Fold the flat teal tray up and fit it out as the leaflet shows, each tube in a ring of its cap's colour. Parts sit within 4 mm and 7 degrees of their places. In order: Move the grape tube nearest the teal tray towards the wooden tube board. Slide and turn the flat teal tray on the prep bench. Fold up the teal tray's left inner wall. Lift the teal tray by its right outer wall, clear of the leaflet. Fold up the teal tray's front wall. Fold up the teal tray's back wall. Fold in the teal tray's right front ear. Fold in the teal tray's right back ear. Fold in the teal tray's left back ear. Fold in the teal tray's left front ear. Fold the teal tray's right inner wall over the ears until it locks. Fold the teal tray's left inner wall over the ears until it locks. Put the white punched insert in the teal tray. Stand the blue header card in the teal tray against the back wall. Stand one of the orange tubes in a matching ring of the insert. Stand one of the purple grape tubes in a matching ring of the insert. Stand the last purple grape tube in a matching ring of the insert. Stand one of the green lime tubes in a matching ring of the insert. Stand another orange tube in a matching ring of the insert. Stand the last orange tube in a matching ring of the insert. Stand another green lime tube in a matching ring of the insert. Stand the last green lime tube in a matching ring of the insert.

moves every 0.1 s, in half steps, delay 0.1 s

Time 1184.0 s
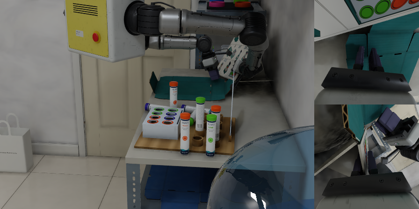C520 R596639758482530594410457497011e589572655 L573656775534594490471500404013e475609788

R511478505 L497500517499484494500
R508486503500500500486 L498500515499484494494
R503492502 L499500513499486494500
L497502512498488496500
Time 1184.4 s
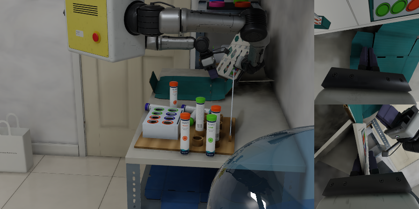C520 R598635759482530594410457496013e589569655 L572656778539592493483500402000e473610790

L497500508
hold
hold
hold
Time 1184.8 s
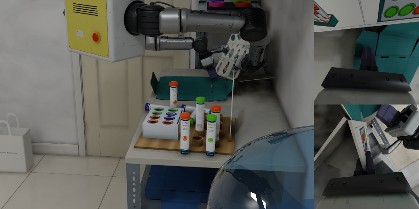C520 R598635759482530594410457497003e589569655 L572656780540591494487499401000e472611791

hold
R499498502
R496498502500498496500
R493496503500498493500
R492496502500498488500
